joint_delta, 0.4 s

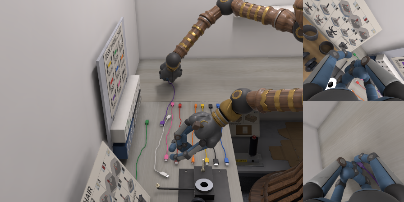R joints 38 100 -126 90 64 -83 -45, 777 -471 37, 19 -69 -70, -19 68 -71, 0, tips 0 21 143, 12 4 174, 0 -23 109, -9 9 174. L joints 97 110 -100 135 43 -44 -101, 631 519 241, 76 16 -63, 62 13 78, 0, tips 0 -21 142, 20 0 178, 0 23 109, -20 0 178. Torso joints 187. Base. Camera 508 1443 962, 17 -86 -49, -98 -17 -6

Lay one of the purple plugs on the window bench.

R498479491484484510502500t500513479i491501495m500497504r509501495 L496500500499501498501500t500487479i500500500m500502504r500500499 B500500500
